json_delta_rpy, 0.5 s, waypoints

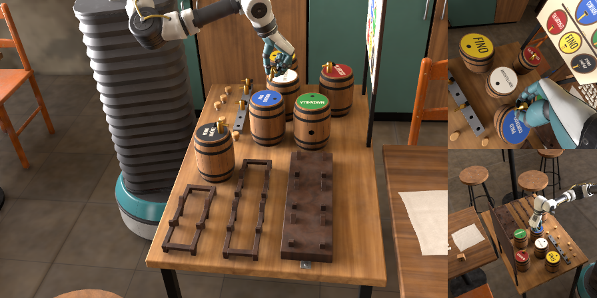R 424 -499 212, -29 -4 -96, 94 15 -29, 9, tips 16 35 124, 23 58 126, 6 58 125, -10 43 56, -22 42 51. Base. Camera 235 -1785 918, 1 80 -60, 99 -8 -10

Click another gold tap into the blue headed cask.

{"arm": {"position": {"x": 4.7, "y": -38.9, "z": 13.0}, "rotation": {"roll": 4.4, "pitch": -8.4, "yaw": 33.5}, "grip": 0.00, "thumb": {"thumb_x": 1.0, "thumb_y": 16.0, "thumb_z": -6.0}, "index": {"index_x": -1.8, "index_y": -9.6, "index_z": -3.3}, "middle": {"middle_x": 0.5, "middle_y": -7.3, "middle_z": -3.0}, "ring": {"ring_x": -0.1, "ring_y": 0.2, "ring_z": -0.2}, "little": {"little_x": 0.4, "little_y": 0.0, "little_z": 0.0}}}
